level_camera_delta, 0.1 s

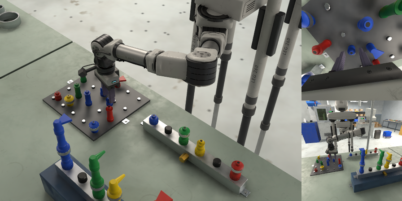R -158 923 1034, 1 100 -1, -55 2 84, 42. Base. Camera 966, 0 67 74, 100 0 0

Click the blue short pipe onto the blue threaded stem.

R500518500500500500500 B500500500
